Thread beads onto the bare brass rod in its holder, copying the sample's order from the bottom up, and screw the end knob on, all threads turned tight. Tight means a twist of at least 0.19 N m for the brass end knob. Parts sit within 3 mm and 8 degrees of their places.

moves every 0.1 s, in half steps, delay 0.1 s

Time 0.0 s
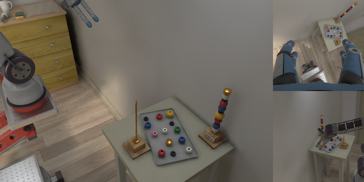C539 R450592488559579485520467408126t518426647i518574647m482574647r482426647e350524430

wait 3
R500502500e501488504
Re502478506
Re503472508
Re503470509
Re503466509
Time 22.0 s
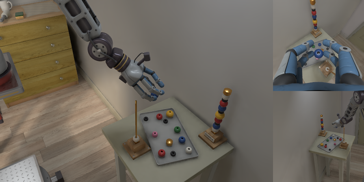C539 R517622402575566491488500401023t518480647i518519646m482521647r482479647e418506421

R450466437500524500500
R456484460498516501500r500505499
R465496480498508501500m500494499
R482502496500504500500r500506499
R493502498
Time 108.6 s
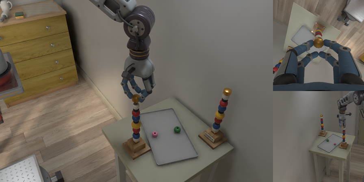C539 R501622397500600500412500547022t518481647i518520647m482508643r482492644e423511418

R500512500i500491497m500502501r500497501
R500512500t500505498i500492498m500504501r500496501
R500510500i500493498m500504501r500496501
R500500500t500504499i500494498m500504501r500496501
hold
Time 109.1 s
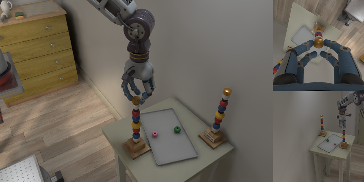C539 R502624397500600500412500547023t518482647i518520647m482512645r482488645e424512417

hold
hold
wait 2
R502500499500526500500t500508497i500487496m500494498r500506498
R505500496500554500500t500519492i500473489m500480491r500520491
R509500490500584500500t500529485i500459477m500467480r500533480
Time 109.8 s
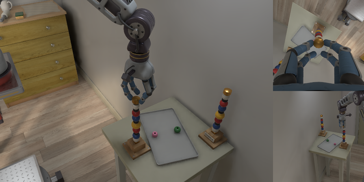C539 R502623397500600500415500552023t518481647i518520647m482513645r482487645e424512417

R511500488500604500500t500534481i500454470m500468477r500532477
R509500484498614501500i500453470r500531478
R505500483498614501500m500470479
R502500482500614500500
R498500482500616500500
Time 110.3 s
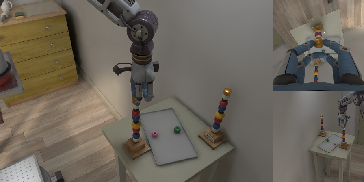C539 R504623393500600500487500599020t518483646i518519647m482505642r482495642e425514416

R494500483498616501500
R491500486498616501500
R487500488500616500500
R486500490500616500500
R485500493498616501500
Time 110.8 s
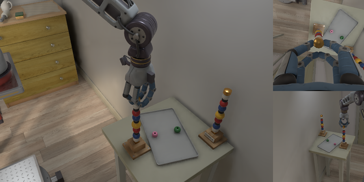C539 R502623389500600500579500562020t518483646i518519647m482505642r482495642e424513414

R483500495498616501500
R481500500498616501500
R482500504500614500500
R484500508500614500500
R486500509498616501500
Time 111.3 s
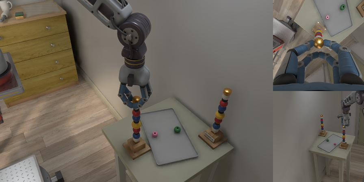C539 R498623389500600500593500464020t518483646i518519647m482505642r482495642e422511413

R488500515498616501500
R491500516500616500500
R493500517500616500500
R498500518500616500500
R502500518498616501500
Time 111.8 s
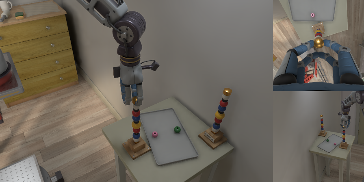C539 R495623392500600500517500401020t518483646i518519647m482505642r482495642e420508415

R506500517500616500500
R510500516500616500500
R511500513500616500500
R514500510498616501500
R515500507498612501500t500526487i500462480m500476485r500524485
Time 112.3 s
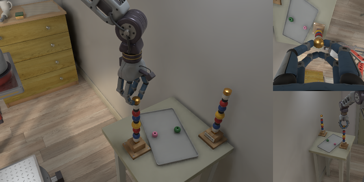C539 R496623396500600500424500435020t518483646i518519647m482505642r482495642e421509417

R514500504500596500500t500509497i500486496m500491496r500509496
R511500502500572500500t500499500i500500501m500500501r500500501
R506502500500540500500i500500499m500501500r500500499
Ri500500499r500500499
R500500500500502500500t500500499i500500499m500500499r500500499
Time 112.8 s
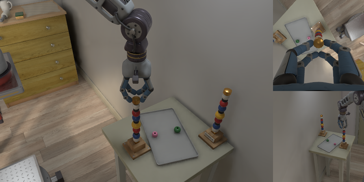C539 R500623397500600500400500503024t518481647i518521647m482507643r482493643e423510418

R500500500t500498500i500502500m500502500r500498500
Rt500493500i500506500m500510502r500490502
Rt500493500i500506500m500514503r500486503
Rt500496500i500503500m500513503r500487503
Rt500501500i500499500m500509502r500491502
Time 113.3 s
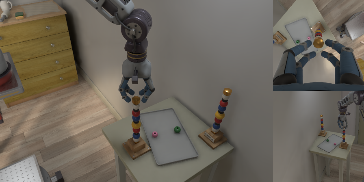C539 R500624397500600500400500504037t518474647i518527647m482517645r482482645e423511418

Rm500505501
R498500501500496500500t500501500m500503501r500497501
R496500499500474500500
R491500499500448500500
R489500498502418499500
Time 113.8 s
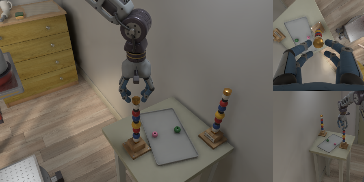C539 R499624397500600500400500492034t518475647i518525647m482524647r482476647e423510418

R485500495502398499500
R486500490500388500500
R487500488500384500500
R490500484502384499500
R492498484502384499500
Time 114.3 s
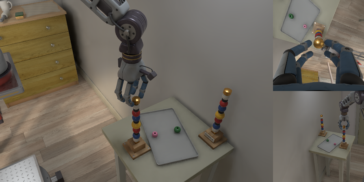C539 R496624395500600500447500415034t518475647i518525647m482525647r482475647e421509417

R496500482500384500500
R500500483500384500500
R505500483502386499500
R507500485502386499500
R510500486500384500500
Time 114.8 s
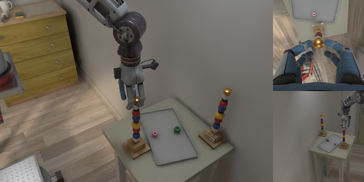C539 R495623391500600500546500411034t518475647i518525647m482525647r482475647e420509415

R512500487500384500500
R516500490500384500500
R517502494502384499500
R519500500502384499500
R518500502500384500500
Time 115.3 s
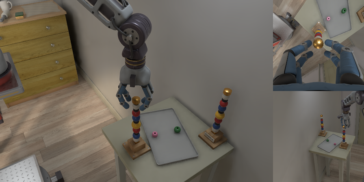C539 R499624388500600500600500494034t518475647i518525647m482525647r482475647e422511413

R517500507500384500500
R516500509500386500500
R512500511500386500500
R511500513502384499500
R508500516502384499500
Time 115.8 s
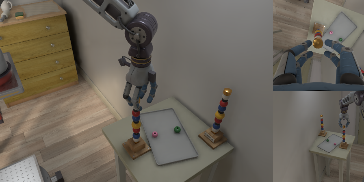C539 R503623390500600500556500583034t518475647i518525647m482525647r482475647e425514414

R504500518500384500500
R500500519500384500500
R497500516500384500500
R493500515502386499500
R490498514502388499500t500502500i500498500m500498500r500502500
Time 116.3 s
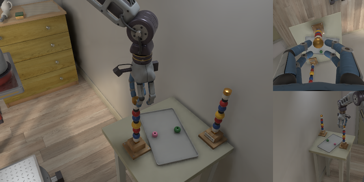C539 R503624395500600500457500590034t518475647i518525647m482525647r482475647e425514416

R489500510500404500500t500505500i500495500m500495500r500505500
R492500507500428500500i500495500m500495500r500505500
R495500504500460500500t500505500i500495500m500495500r500505500
Rt500505499i500492498m500492498r500508498
Rt500517493i500474489m500475489r500525489
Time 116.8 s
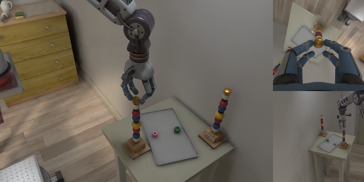C539 R501623397500600500412500547025t518480647i518521647m482519647r482481647e424512417

Rt500528486i500460477m500463478r500537478
Rt500528485m500471481r500529482
R502500499500504500500i500462477m500477485r500523485
R504500499500526500500t500530484i500458474m500474483r500526483
R507498495500552500500t500530484i500457473m500473482r500527482
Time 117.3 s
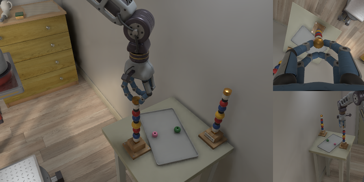C539 R502624397500600500413500550020t518482646i518518646m482505641r482495641e424512417

R509498490500582500500
R511500488498602501500
R509500484498612501500
R505498483498616501500
R501498480500616500500
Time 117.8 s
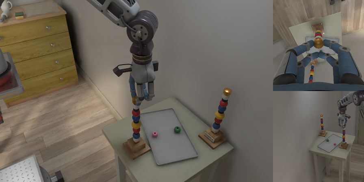C539 R504624394500600500477500597020t518482646i518518646m482505641r482495641e425514416

R498500482500616500500
R494500483498616501500
R491498486498616501500
R487498488498616501500
R486498490500616500500
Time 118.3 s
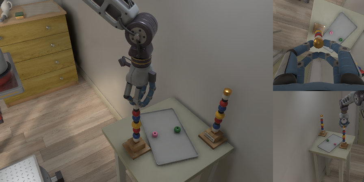C539 R502624389500600500572500569020t518482646i518518646m482505641r482495641e425514414

R485498493500614500500
R483498495498616501500
R481498500498616501500
R482500504500616500500
R484500508500616500500
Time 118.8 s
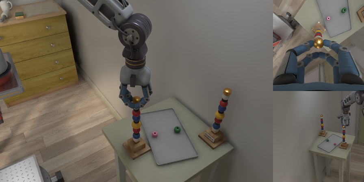C539 R498624388500600500596500474020t518482646i518518646m482505641r482495641e422511413

R487498511500616500500
R488498515498614501500
R490500514500616500500
R493500517500616500500
R497498516500616500500
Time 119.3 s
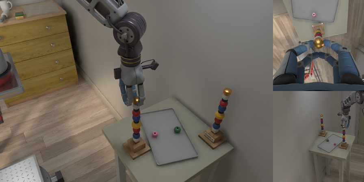C539 R495624391500600500526500404020t518482646i518518646m482505641r482495641e420509415

R502498518500616500500
R506498517500616500500
R508500516500616500500
R511500513498616501500
R514498510498616501500
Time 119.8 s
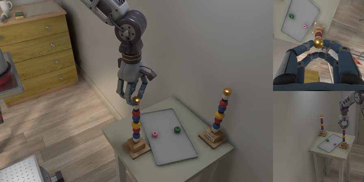C539 R496624396500600500430500428020t518482646i518518646m482505641r482495641e421509417

R517498507500612500500t500523488i500466481m500479487r500521487
R514498504500594500500t500508497i500487495m500492496r500508496
R511500502500572500500t500499500i500500501m500500501r500500501
R507500502500540500500i500501500m500501500r500499500
hold
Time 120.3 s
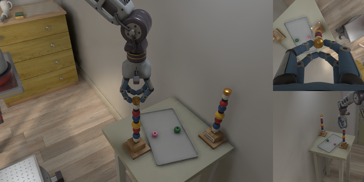C539 R500624397500600500400500502024t518480646i518520647m482507642r482494642e423511418

R500500500500502500500t500500499i500500499m500500499r500500499
Rt500498500i500502500m500502500r500498500
Rt500494500i500504500m500509502r500491502
Rt500494501i500505500m500513504r500487504
Rt500497501i500503500m500513504r500487504
Ri500501500m500509503r500491503
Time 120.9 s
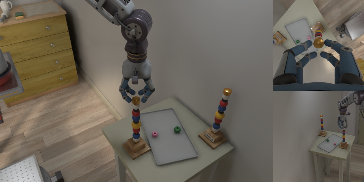C539 R500624397500600500400500504034t518475646i518524647m482515644r482486643e423511417

Rm500505501r500494501
R498500501500496500500m500503501
R494500500500472500500
R491500499500444500500
R486500496500412500500m500501500r500499501
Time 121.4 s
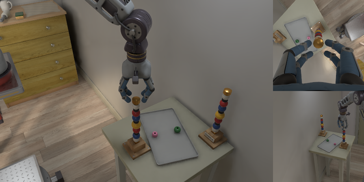C539 R499624397500600500400500497035t518474647i518526647m482524647r482476646e423510418

R485500493502390499500
R486500490502378499500
R486500486502376499500
R490500484500376500500
R493498481500376500500
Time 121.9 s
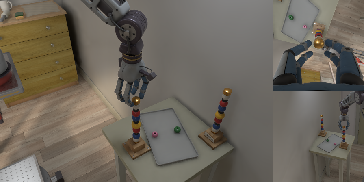C539 R496624395500600500444500417035t518474647i518526647m482525647r482475647e421509417

R500500481502376499500
R503500480502376499500
R507500483502376499500
R510500486500376500500
R512500487500376500500
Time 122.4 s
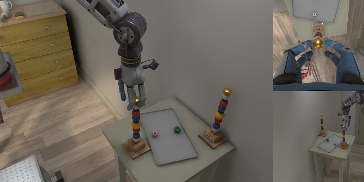C539 R496624390500600500550500413035t518474647i518526647m482525647r482475647e421509414

R516502490502376499500
R519500493502376499500
R520500497500376500500
R518500504500376500500
R517500507502376499500
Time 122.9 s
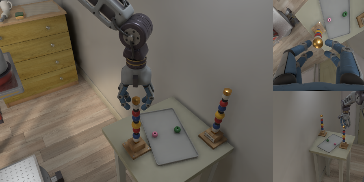C539 R500624388500600500600500506035t518474647i518526647m482525647r482475647e423512413

R516500509502376499500
R513500512500376500500
R510500517500374500500
R507500519502374499500
R502500518502376499500
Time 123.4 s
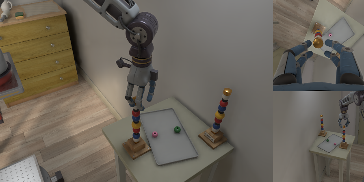C539 R503624391500600500539500592035t518474647i518526647m482525647r482475647e425514415

R498500518500376500500
R494500519500376500500
R491500516502380499500t501502500i500498500m500498500r500503500
R489498512502398499500t501505500i500495500m500495500r500506500
R490500508500422500500t500505500i500495500m500495500
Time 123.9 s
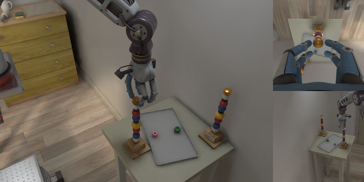C539 R503624396500600500435500576034t518475647i518525647m482525647r482475647e425513417

R495500504500456500500t500505500i500495500m500495500r500506500
Rt500505500i500495500m500495500
Rt500512495i500483493m500483493r500518493
Rt500523489i500467483m500469484r500532483
R500500500500506500500t500528484i500459475m500465478r500535477
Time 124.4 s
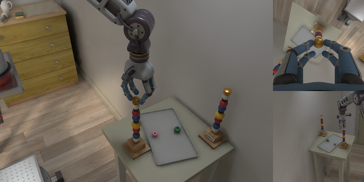C539 R501623397500600500412500548023t519481647i518520647m482514645r482486646e424512417

R503500497500528500500t500530483i500458473m500472481r500528480
R506500494500556500500t500532483i500455472m500471481r500529480
R509498490498588501500
R511498488498610501500
R509500484498620501500i500455471m500471480r500530480
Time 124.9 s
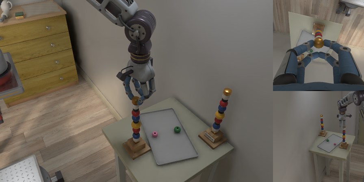C539 R503624395500600500436500577020t519483646i518519646m482505641r482496641e425513417

R504498482500624500500
R501498480498624501500
R495500480498624501500
R492500484498624501500
R486498486500626500500
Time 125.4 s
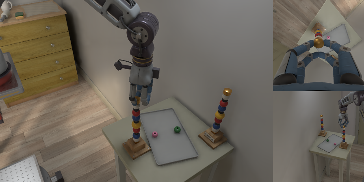C539 R504624391500600500538500592020t519483646i518519646m482505641r482496642e425514414

R485498488500626500500
R484498491498624501500
R483498495498624501500
R481498500498624501500
R480500503500624500500
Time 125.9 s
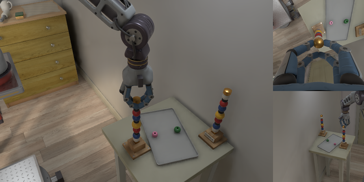C539 R500624388500600500600500506020t519483646i518519646m482505641r482496642e423512413

R482500509500624500500
R485498512500624500500
R488498515498624501500
R491498516498626501500
R494500519500626500500
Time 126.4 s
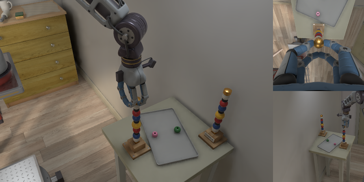C539 R495624390500600500550500413020t519483646i518519646m482505641r482496642e421509414

R500498519500624500500
R505498520500624500500
R509500518500624500500
R512498515500624500500
R515498512498624501500
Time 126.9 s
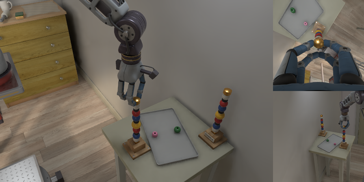C539 R496624395500600500444500417020t519483646i518519646m482505641r482496642e421509417

R516500509498622501500t500524488i500464481m500477486r500523485
R515500505498602501500t500509497i500486495m500492496r500509496
R511498502500578500500t500499500i500500501m500499500r500500501
R506500500500544500500i500501500m500500499r500499500
R502500499m500500499
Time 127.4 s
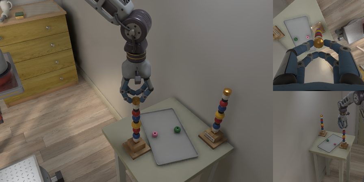C539 R499624397500600500400500497023t519481646i518520647m482507642r482495643e423511418

Rt500500499i500500499m500500499r500500499
Rt500498500i500502500m500502500r500498500
Rt500494500i500506500m500509502r500491502
Rt500494500m500513503r500486503
Rt500496500i500503500m500513504r500486503
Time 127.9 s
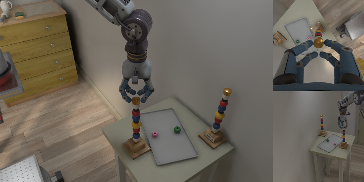C539 R500624397500600500400500504032t519476646i518525647m482512643r482488643e423511418

Rt500500501i500499500m500509503r500490502
Rm500505502
R498500501500496500500t500501500m500503501r500497501
R496500499500474500500
R491500499500444500500
